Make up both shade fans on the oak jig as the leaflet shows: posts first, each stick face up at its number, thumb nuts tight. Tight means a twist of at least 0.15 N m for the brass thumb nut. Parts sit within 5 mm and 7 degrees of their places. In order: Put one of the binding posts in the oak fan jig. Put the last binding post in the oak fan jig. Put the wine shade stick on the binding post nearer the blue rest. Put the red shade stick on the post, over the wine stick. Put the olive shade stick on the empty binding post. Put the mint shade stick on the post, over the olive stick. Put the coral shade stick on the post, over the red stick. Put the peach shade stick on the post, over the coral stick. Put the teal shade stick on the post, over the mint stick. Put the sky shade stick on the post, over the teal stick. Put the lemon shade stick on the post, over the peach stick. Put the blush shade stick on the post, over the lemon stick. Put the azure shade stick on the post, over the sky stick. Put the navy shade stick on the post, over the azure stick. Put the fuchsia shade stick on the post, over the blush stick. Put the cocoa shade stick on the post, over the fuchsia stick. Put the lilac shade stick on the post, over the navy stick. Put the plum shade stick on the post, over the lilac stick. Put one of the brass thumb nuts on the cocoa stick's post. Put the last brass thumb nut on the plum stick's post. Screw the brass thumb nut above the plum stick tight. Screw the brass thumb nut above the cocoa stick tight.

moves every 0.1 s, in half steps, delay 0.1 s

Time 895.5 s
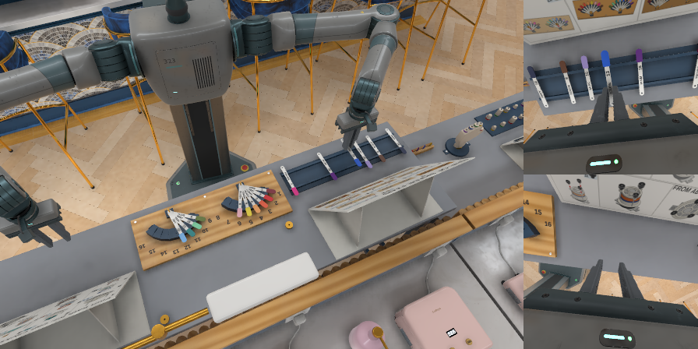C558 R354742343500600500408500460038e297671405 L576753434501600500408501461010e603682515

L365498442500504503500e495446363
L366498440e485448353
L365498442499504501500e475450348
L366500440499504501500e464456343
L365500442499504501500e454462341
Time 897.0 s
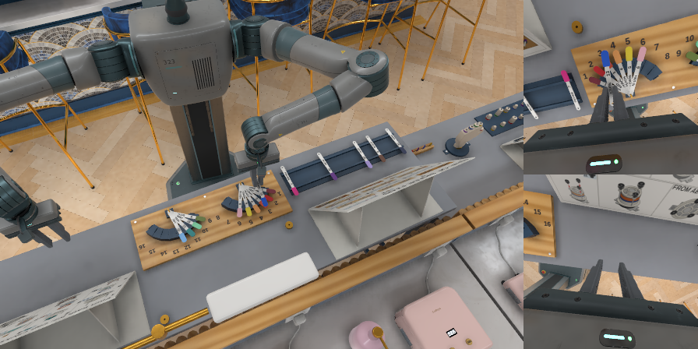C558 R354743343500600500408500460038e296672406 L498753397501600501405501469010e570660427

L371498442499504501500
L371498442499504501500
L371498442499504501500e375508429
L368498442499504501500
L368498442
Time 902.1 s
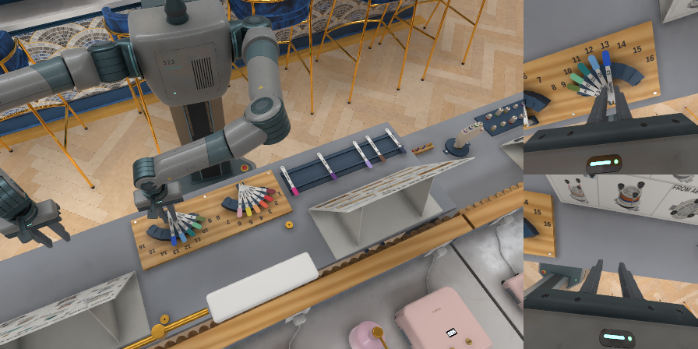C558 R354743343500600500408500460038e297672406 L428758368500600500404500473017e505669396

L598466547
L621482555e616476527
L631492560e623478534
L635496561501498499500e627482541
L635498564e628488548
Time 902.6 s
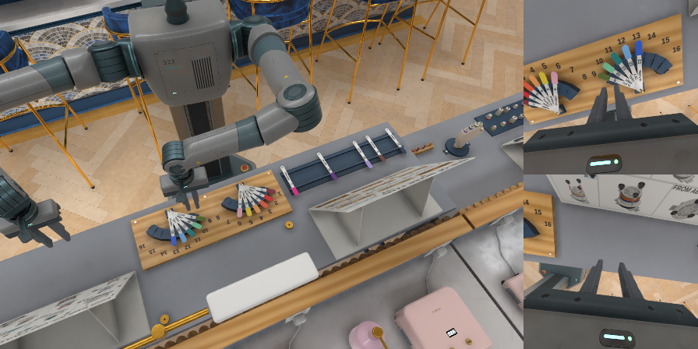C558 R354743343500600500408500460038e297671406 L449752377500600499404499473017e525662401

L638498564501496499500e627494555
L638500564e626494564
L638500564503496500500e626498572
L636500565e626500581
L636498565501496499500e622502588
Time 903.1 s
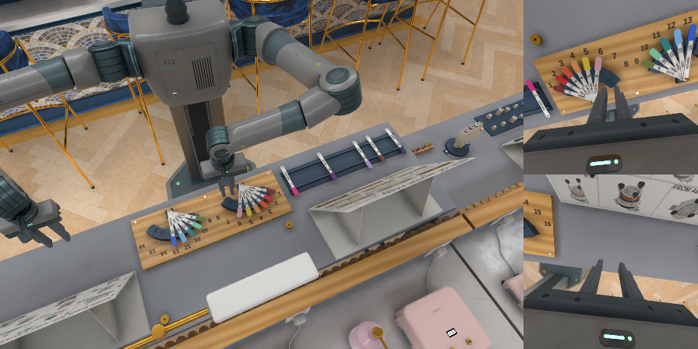C558 R354743343500600500408500460038e296672406 L476752389500600499404499471017e551660413

L638498564e615504595
L636498563501496499500e613506605
L635500564e612510615
L635500564501496499500e606512623
L636500565e601518633
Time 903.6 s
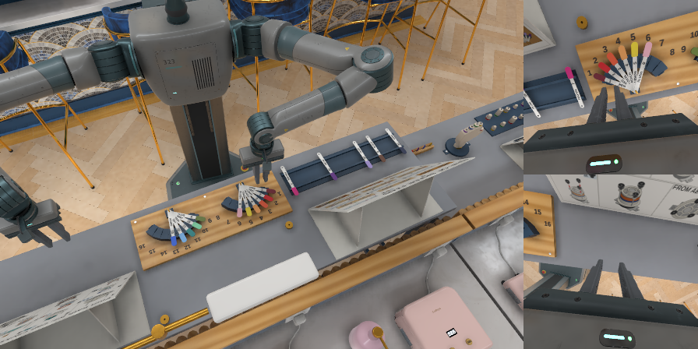C558 R354743343500600500408500460038e296672406 L504752402499600500405499469017e576661434

L636500565501496499500e591522640
L635498564e584526647
L636498563500496500500e572530651
L636498563e562532655
L635500564501496499500
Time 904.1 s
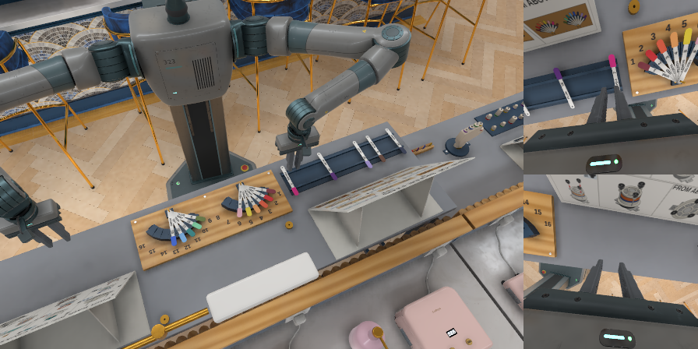C558 R354743343500600500408500460038e296672406 L531752414499600499406499467017e595665463

L635500564
L635500564500496497500
L636498563
L636498563500496497500
L636498563501496499500
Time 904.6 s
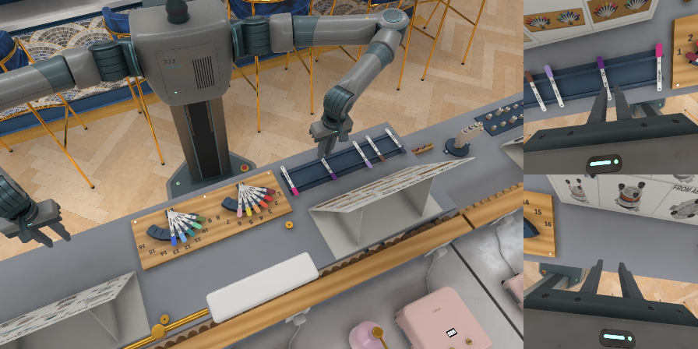C558 R354743343500600500408500460038e296671406 L559752427499600499406499465017e603675497

L636500563
L636498563
L635498561500498497500
L635498561500496497500
L636498563e481538569
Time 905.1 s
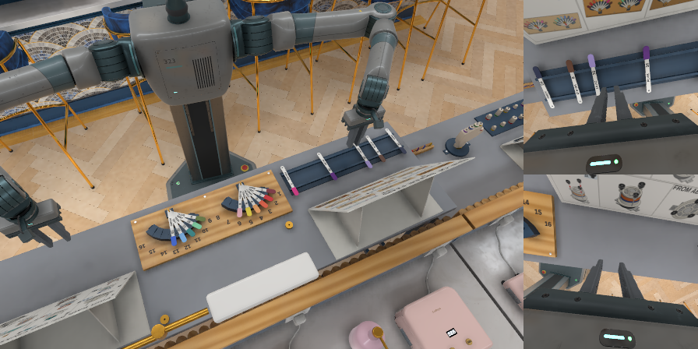C558 R354743343500600500408500460038e297671406 L586752439499600499407499463017e602685522

L636502563e484534558
L634506560e485532548
L627516555
L615526550
L596532541
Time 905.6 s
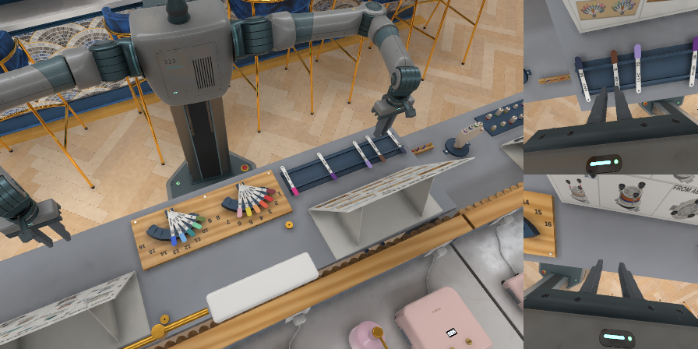C558 R354743343500600500408500460038e297672405 L613754452499600500408499462017e599692535

L577536534
L555530525
L537524517
L521514510
hold
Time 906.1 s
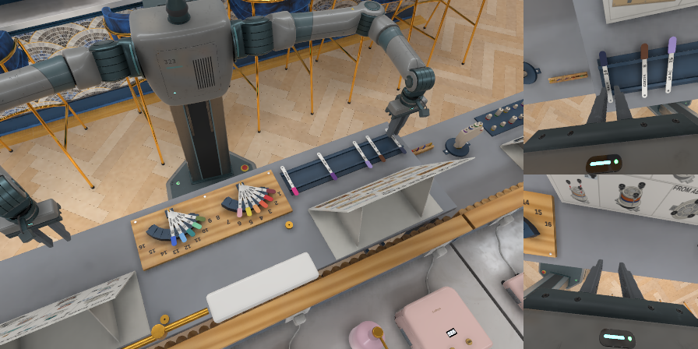C558 R354743343500600500408500460038e297672405 L626761458499600500408499462017e598693538

hold
hold
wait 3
L494496500
hold
hold
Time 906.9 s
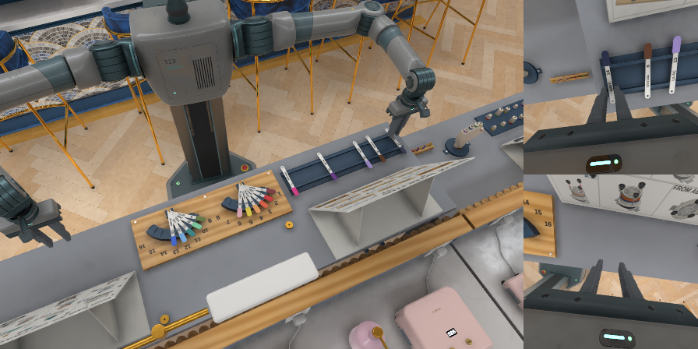C558 R354743343500600500408500460038e297672405 L627762458500600500408500462017e598693538

hold
hold
L499504501
L499508501
L499510501
L499510501
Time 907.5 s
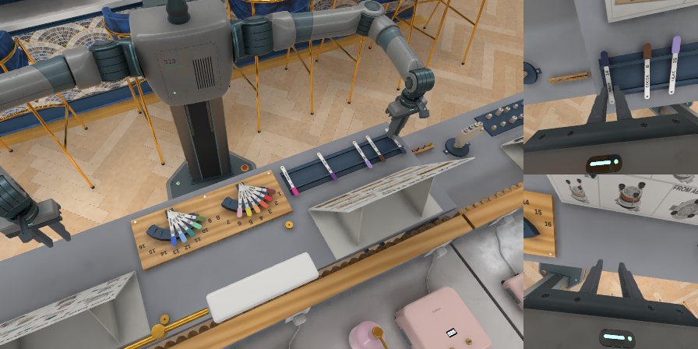C558 R354743343500600500408500460038e297672405 L627762458500600500408500462017e598693538

L499508501
L499508501
hold
L499502501
hold
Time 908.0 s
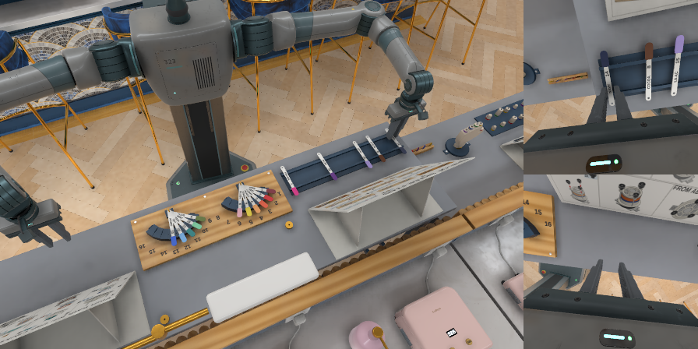C558 R354743343500600500408500460038e297672405 L627764458500600500408500462017e598693538

L499500501500500500483
hold
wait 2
L500496503
L500480503
L496462501e500506497
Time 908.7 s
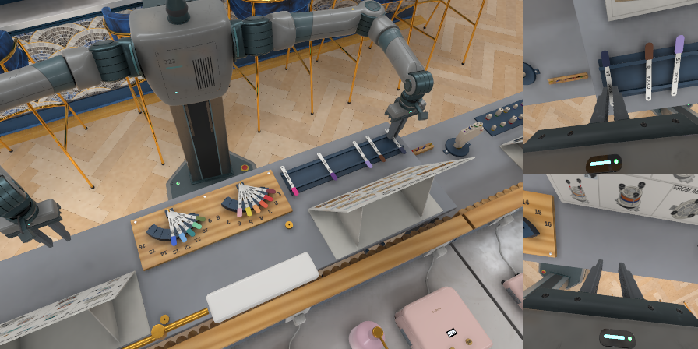C558 R354743343500600500408500460038e297672405 L627764458500600500408500462010e598693538

L480438494
L461428485
L428440469
L399464456
L378484446
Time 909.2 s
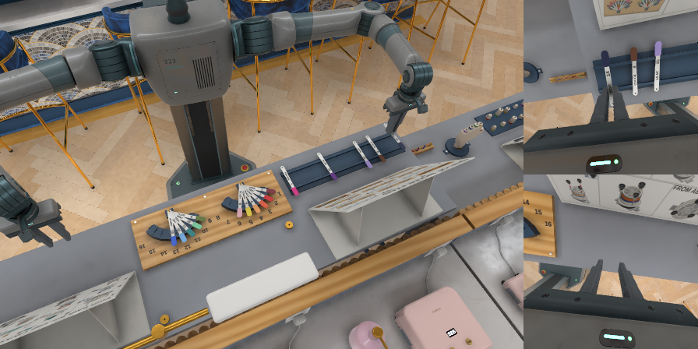C558 R354742343500600500408500460038e297672405 L620753454501600500408500462010e598693537

L368496444500502503500
L366498443500504503500
L364498443500506503500
L365498442499508501500
L365498442499508501500
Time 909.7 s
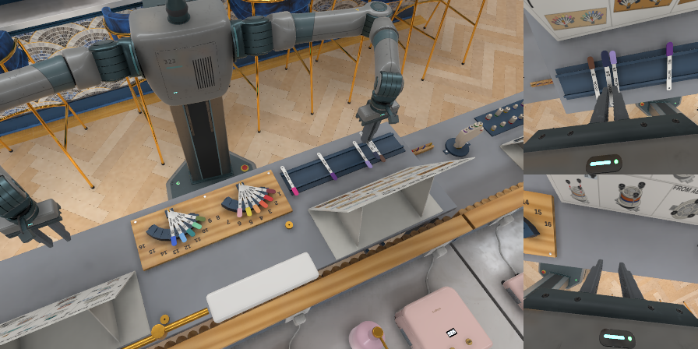C558 R354743343500600500408500460038e297672405 L596752443501600500407501463010e601688528

L365500442499510501500e514456403
L365500442500510503500e511448391
L365500442500510503500e507442381
L366498443500510503500
L366498443499510501500
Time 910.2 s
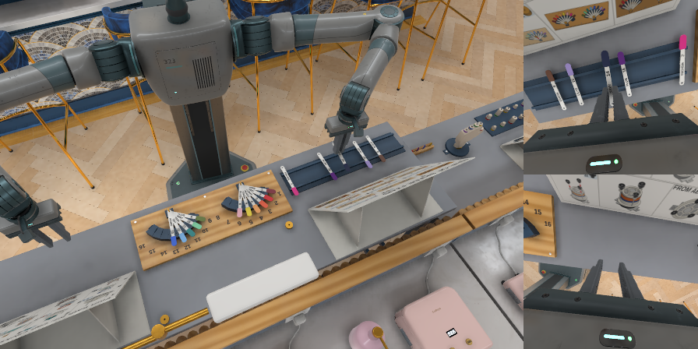C558 R354743343500600500408500460038e297671405 L567752430501600500405501470010e604679508

L366498443499510501500
L365500442500510503500
L365500442500510503500e464452345
L365500442500510503500
L366498440499510501500
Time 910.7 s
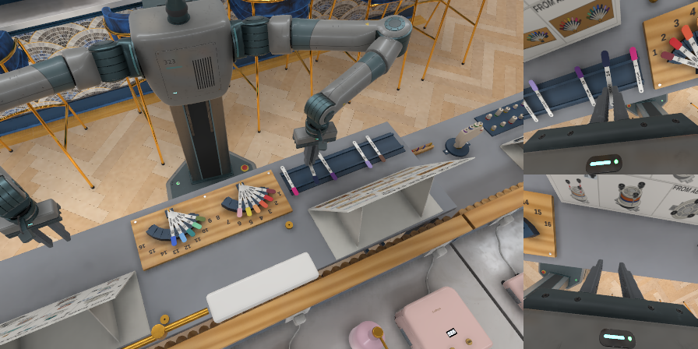C558 R354743343500600500408500460038e297672406 L540752418501600500403501477010e600669479

L366498440499512501500
L366500440499512501500e420474349
L366500443500512503500e416480359
L366500443499510504500e406484366
L368498442499510501500e403488374
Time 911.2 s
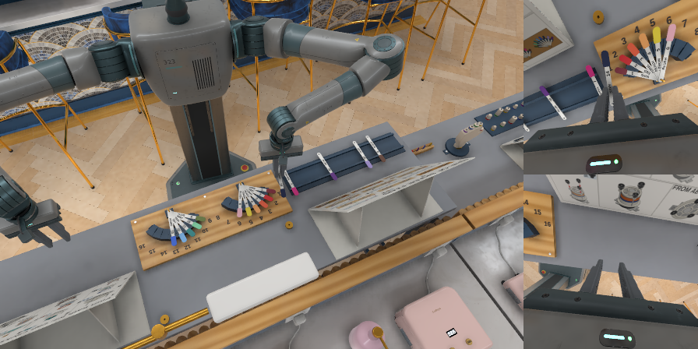C558 R354743343500600500408500460038e297672406 L513752405501600501401501484010e586662447

L368498442499510501500e396492381
L368498442499510501500e388496388
L369500443499510501500e387500398
L369498443499510501500e384502407
L371498445499510501500e381506415
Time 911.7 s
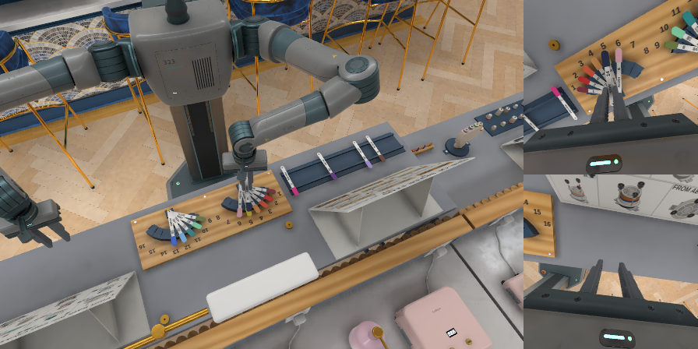C558 R354743343500600500408500460038e296672406 L486752392501600501400501491010e564660423

L369498443499510501500e381506423
L369498443499508501500
L369498443499508501500
L368498444499508501500
L371498445497508503500
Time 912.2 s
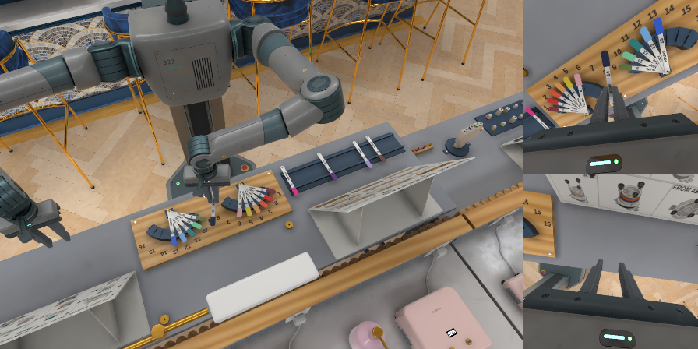C558 R354743343500600500408500460038e296672406 L460752380501600501400501498010e539661407

L371500445497506503500e375516460
L379500447
L389504452
L407508459
L424510468
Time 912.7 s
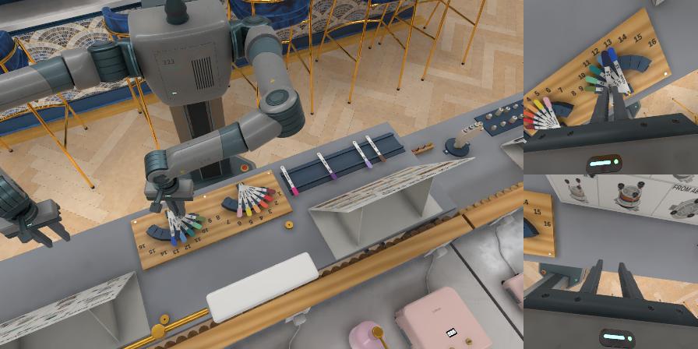C558 R354743343500600500408500460038e297671406 L437753370500600501400500501010e514664398

L445510475
L462508484
L479504493
hold
L497498500
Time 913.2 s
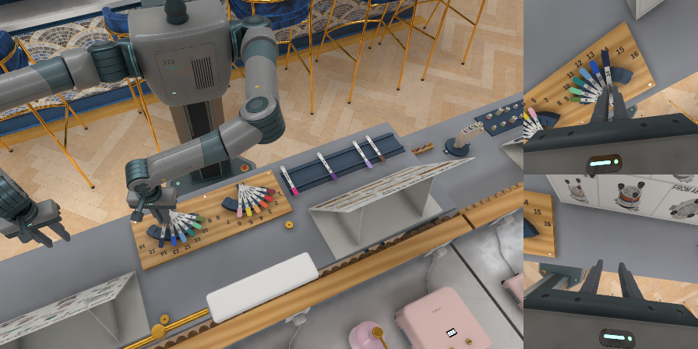C558 R354743343500600500408500460038e297671406 L425755364500600500400500501010e502668396

hold
L501498501
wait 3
L504498504
hold
L504498504
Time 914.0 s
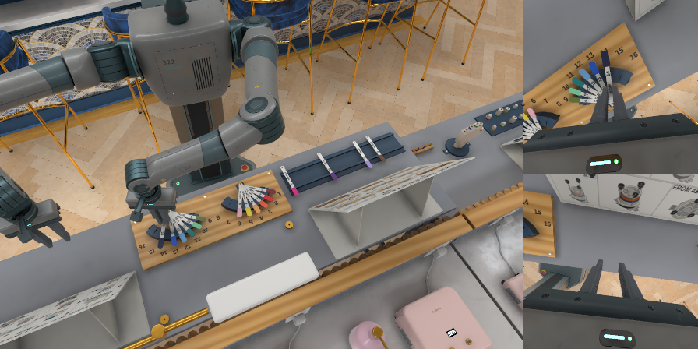C558 R354743343500600500408500460038e297671406 L424755364500600500400500501010e502669396

hold
L503498503
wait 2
L504498510
L504500518
L504500521
L503502517
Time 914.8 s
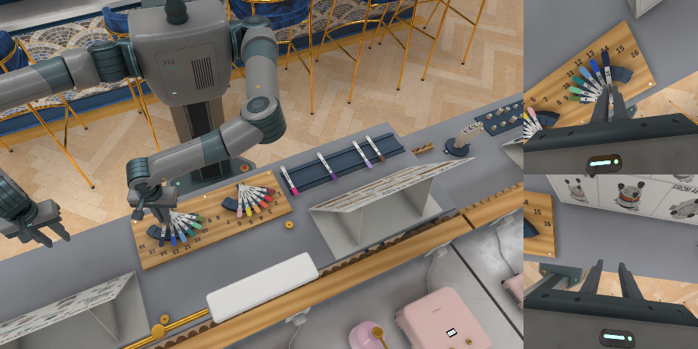C558 R354743343500600500408500460038e297671406 L425755365500600500400500501010e503668396

L503502511
L501504507
L501506504
L501508504
hold
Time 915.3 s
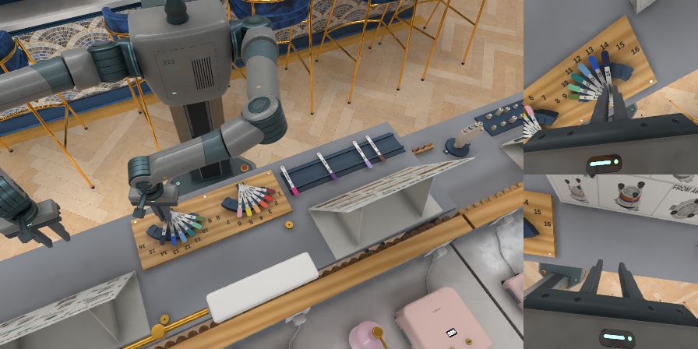C558 R354743343500600500408500460038e297671406 L425756367500600500400500501010e503669396

L503504503
hold
hold
hold
L500506503
L501512504e490504498
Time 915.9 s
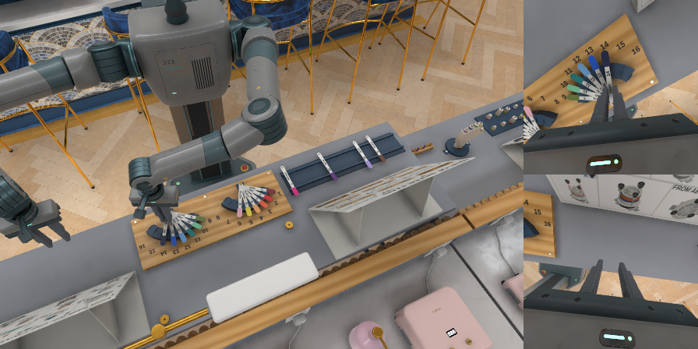C558 R354743343500600500408500460038e297671406 L425757367500600500400500501010e503669396

L501516504e493508498
L503514503500500500510
L500508503500500500507
L501500501
L503482503
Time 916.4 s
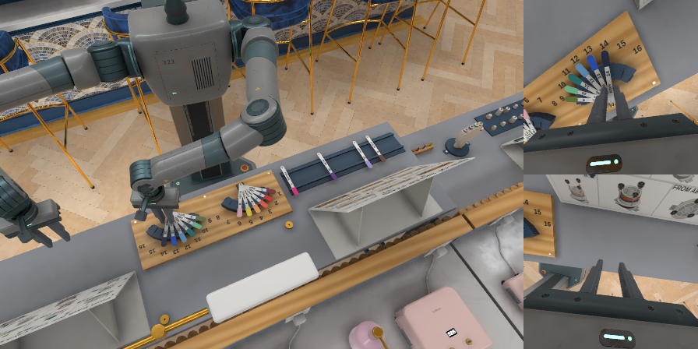C558 R354743343500600500408500460038e297671406 L425760367500600500400500501017e503670396

L510464507
L535454519500498500500
L566456533500496500500
L598468547500492500500e597462520
L619482557500488500500
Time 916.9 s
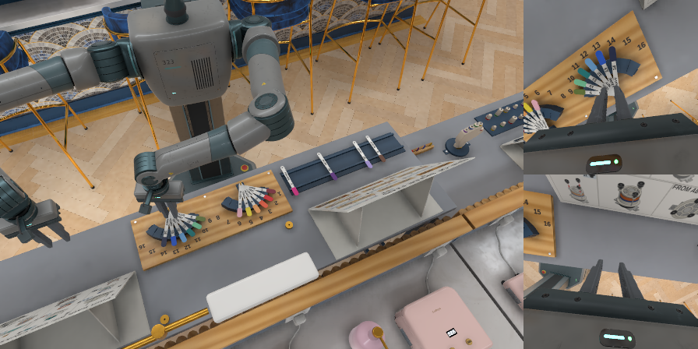C558 R354743343500600500408500460038e297671406 L429754369500600500400500500017e508666397

L631492563500484500500
L633498565501482499500
L633498565501480499500
L633498565501480499500e624486553
L633500565501480499500e625488560
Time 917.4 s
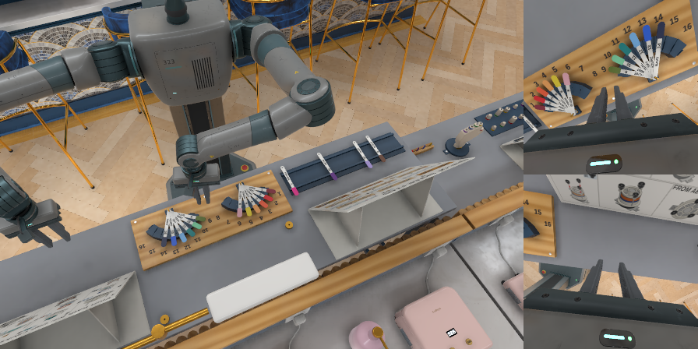C558 R354743343500600500408500460038e297671406 L457752382500600499401500488017e533661404

L635500567503480500500e622490568
L633498565503480500500
L635498567501478499500
L633498565501480499500
L633500565501480499500e616506599
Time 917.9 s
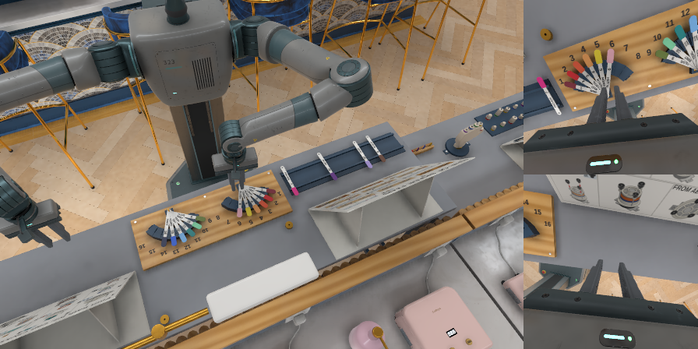C558 R354743343500600500408500460038e296672406 L481752394500600500403499476017e559659418

L633504565501482499500e613510608
L631508565500484500500e606516615
L624520561500488500500e590522610
L610528555501492499500
L591536545501494499500
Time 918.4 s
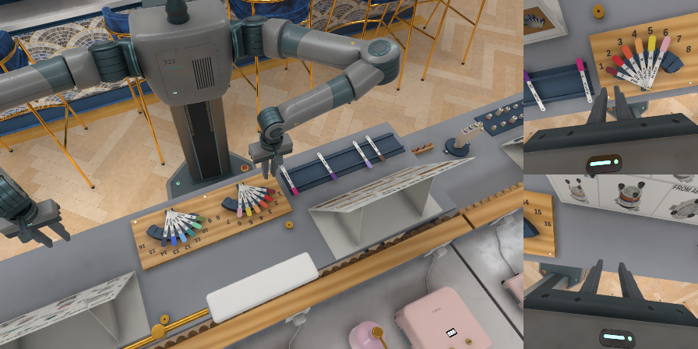C558 R354743343500600500408500460038e296672406 L510754407499600499407499463017e582661441

L572536536
L551532526
L535524519
L520514512
hold
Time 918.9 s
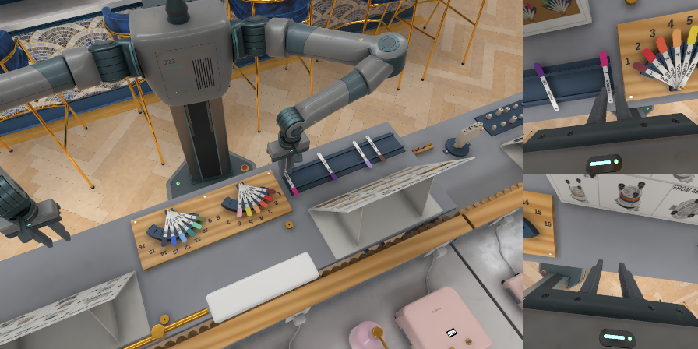C558 R354743343500600500408500460038e296672406 L522761413500600500408500461017e592667455

hold
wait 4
L500500500
hold
hold
hold
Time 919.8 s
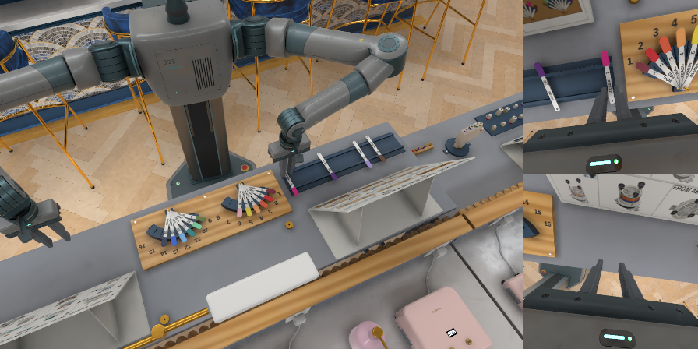C558 R354743343500600500408500460038e297672406 L523762413500600500408500461017e592667456

L500504503
L500508503
L500510503
L500510503
L500510503
L501508504
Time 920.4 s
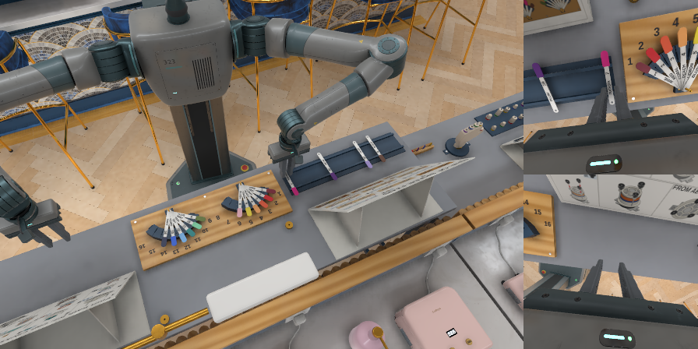C558 R354743343500600500408500460038e296672406 L523763413500600500408500461017e592668455

L503506503
hold
L501502501
hold
L500500503500500500483
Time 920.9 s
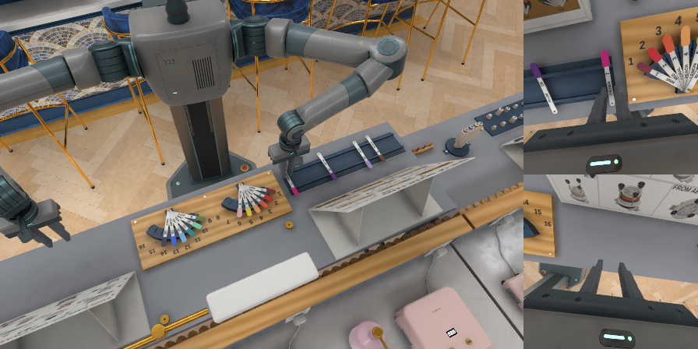C558 R354743343500600500408500460038e296672406 L523764413500600500408500461017e592669455

hold
hold
hold
L500490503
L500472503
L490448496500506500500
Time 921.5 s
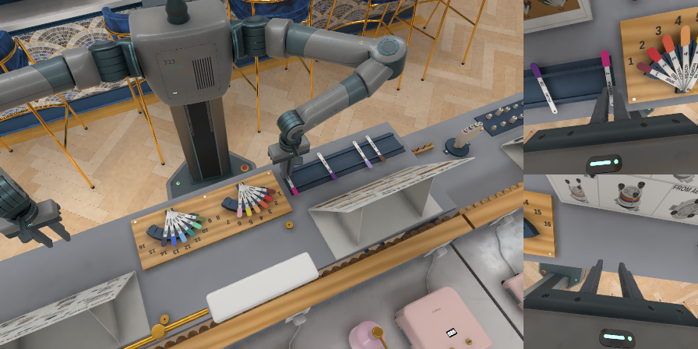C558 R354743343500600500408500460038e297672406 L523764414500600500408500461010e592669455

L473430487500514500500e480454480
L448434472500526500500e462450450
L426456461500538500500e447460423
L411478455500546500500e432474404
L407492454500550500500
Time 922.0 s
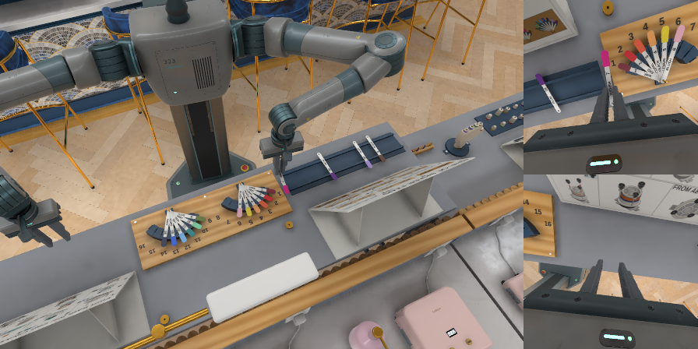C558 R354743343500600500408500460038e297671406 L515753409500600500403500476010e587661449

L407498454499550501500
L407498454499550501500
L407500454499550501500
L404502451499548501500
L409506455499542501500e418506424
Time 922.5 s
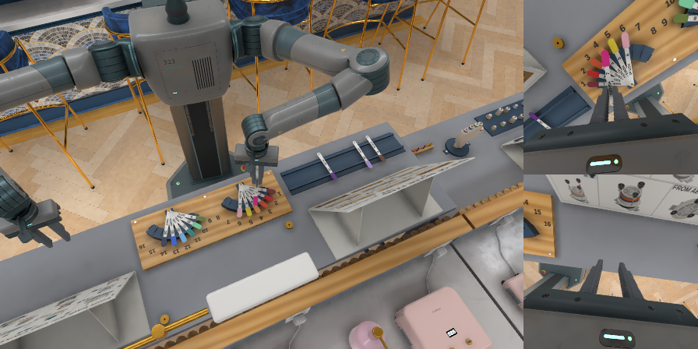C558 R354743343500600500408500460038e296672406 L496753398500600500401500511010e572659430

L417510458499530501500e426504435
L435512468499518501500e440510450
L452510477499510501500e457510464
L470506487
L486502494
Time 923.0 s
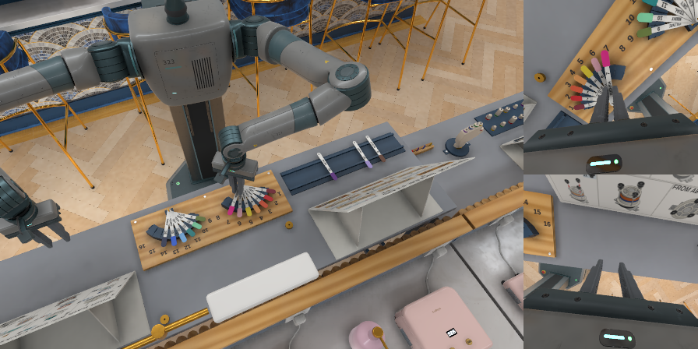C558 R354743343500600500408500460038e296671406 L482755391500600500404500528010e558661417

hold
hold
hold
L506500511
L510500519
L511502520
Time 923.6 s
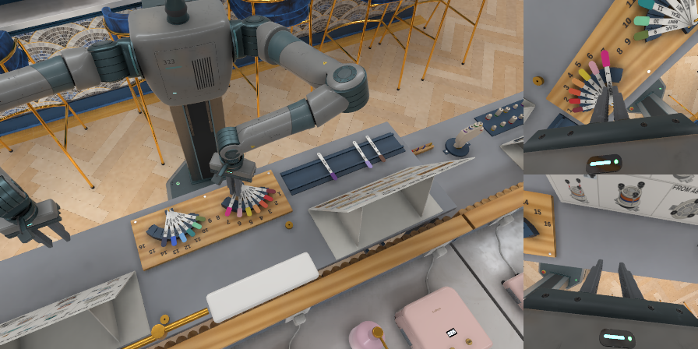C558 R354743343500600500408500460038e296671406 L480755390500600500404500529010e556661416

L508502517
L506502511
L503504509
L501506504
L503510503
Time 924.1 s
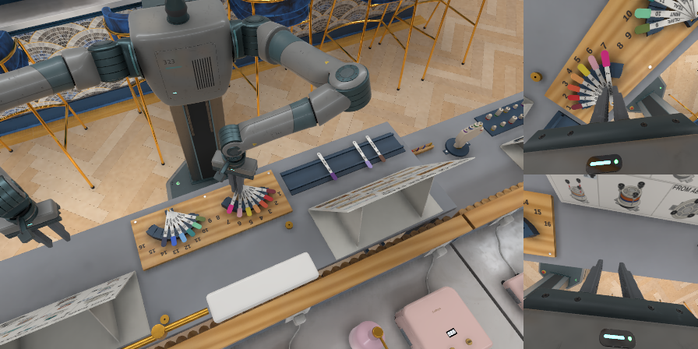C558 R354743343500600500408500460038e296671406 L481756393500600500404500529010e558661417

hold
L501504501
hold
hold
L500504503
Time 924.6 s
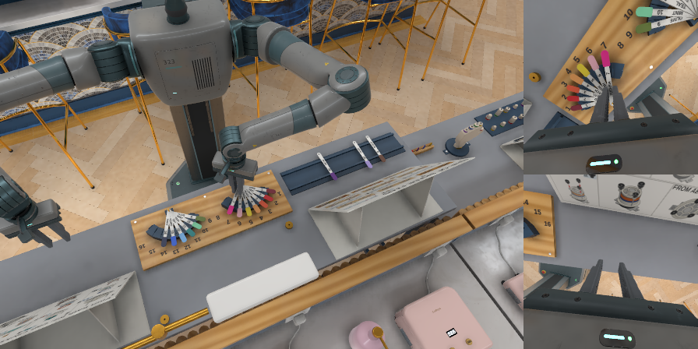C558 R354743343500600500408500460038e296671406 L481757393500600500404500529010e558662417

L501510504
L501514504
L501514504500500500510
L501508501500500500507
hold
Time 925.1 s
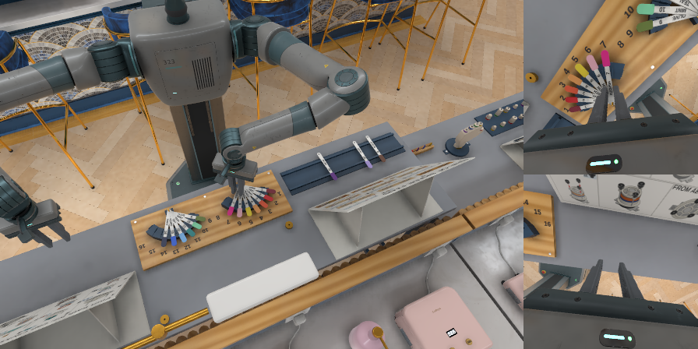C558 R354743343500600500408500460038e296672406 L481760393500600500404500529018e558664416

hold
L501496501
L504482504
L513464507
L539456520500498500500
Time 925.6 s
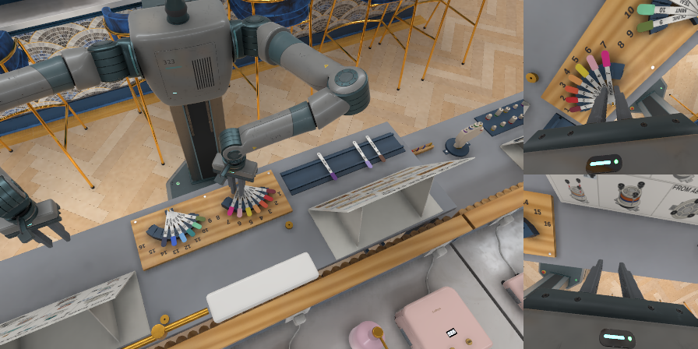C558 R354743343500600500408500460038e296672406 L481759393500600500404500529017e558664416

L570460535500494500500
L604474549500488500500e588484582
L625486557500484500500e605494602
L635494561500480500500e606502615
L636498563500478500500e604512624
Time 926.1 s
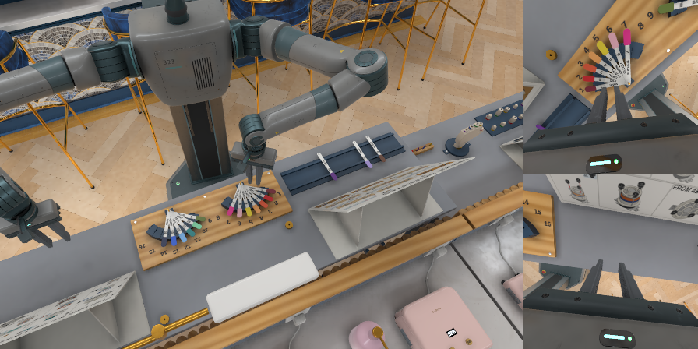C558 R354743343500600500408500460038e296672406 L498753400500600500403500522017e571660429

L635498564500478500500e600518634
L635498564501476499500e591520640
L638498564501474499500e583526648
L638500564501472499500e573530652
L638500564501472499500e566534659
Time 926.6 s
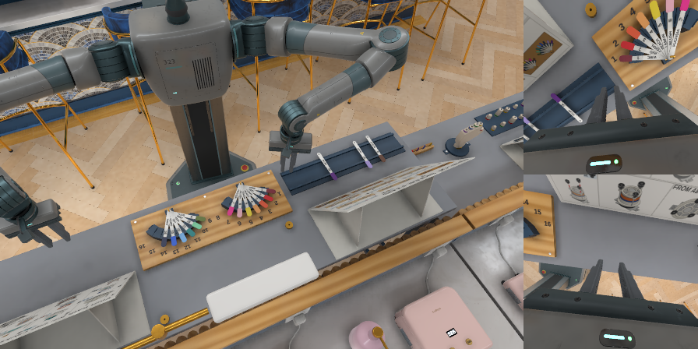C558 R354743343500600500408500460038e296672406 L526752413499600500400499506017e592663457

L638500564501472499500
L638500564501472499500
L636498563501472499500
L636498563500474497500
L638498561500474497500
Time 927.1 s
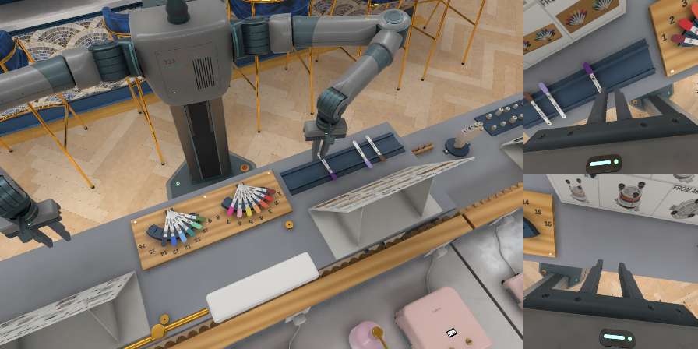C558 R354743343500600500408500460038e296672406 L554752425499600500401499486017e603672491

L639500563500476497500
L639500563501476499500
L639502563501478499500
L635506561501480499500
L628516557500484497500
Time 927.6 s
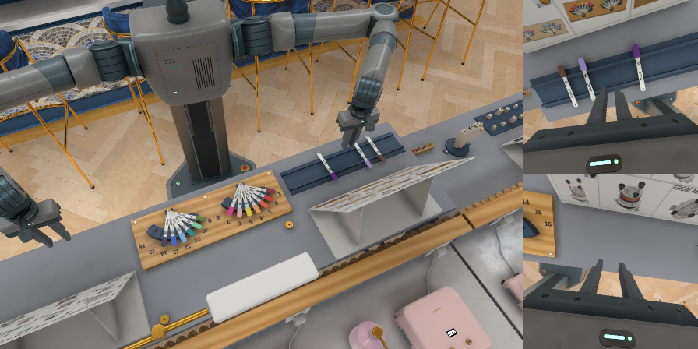C558 R354743343500600500408500460038e297672406 L581753438499600500405499470017e603684519

L615528552500488497500
L596534544e487528544
L577536534e490524527
L555532525
L538524516
